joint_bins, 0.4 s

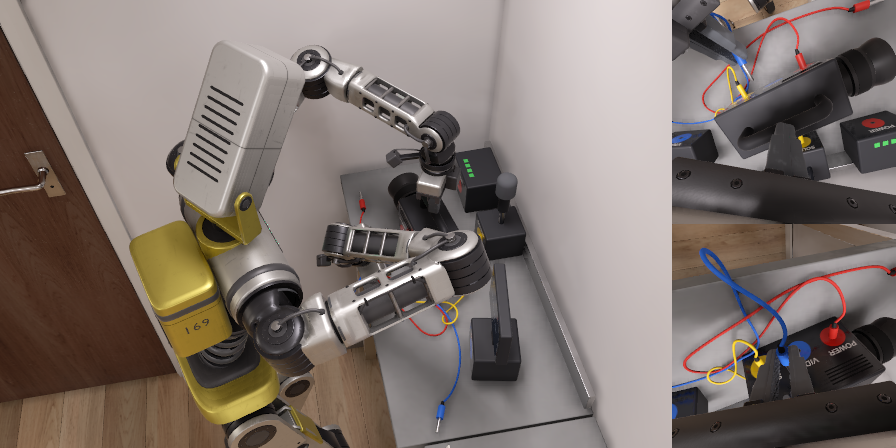R joints 103 11 -118 131 -130 76 -36, 346 -2 945, 55 13 -83, 14 96 24, 12. L joints 107 12 -102 81 -72 85 -162, 464 12 1046, -1 1 -100, 74 67 -1, 0. Torso joints 440. Base. Camera -77 -821 2186, 23 60 -77, 89 -44 -8

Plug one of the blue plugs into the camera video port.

112 113 121 108 115 126 132 0 128 128 128 128 128 128 128 0 128 128 128 128
